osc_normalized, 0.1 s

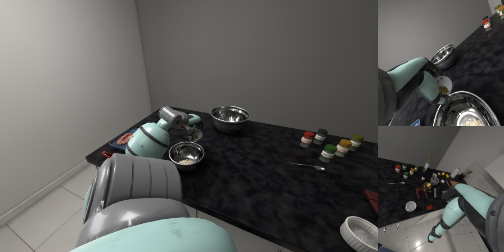R 453 10 500, 0 0 -100, 100 0 0, 96, tips 15 -12 123, 21 106 124, 4 106 125, -13 107 122. L 309 621 148, 22 21 -95, -79 -54 -30, 46, tips 15 -15 124, 21 -76 125, 4 -76 125, -12 -70 121. Camera 80 85 531, 29 81 -50, 94 -35 -1

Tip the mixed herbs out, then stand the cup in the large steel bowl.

[0.000, 0.000, 0.000, 0.000, 0.000, 0.000, -1.00, 0.000, 0.000, 0.000, 0.000, 0.000, 0.000, 0.000, 0.000, 0.000, 0.000, 0.000, 0.000, -0.010, 0.030, 0.001, 0.011, -0.002, 0.007, 0.36, 0.000, 0.000, 0.000, 0.000, 0.000, 0.000, 0.000, 0.000, 0.000, 0.000, 0.000, 0.000]
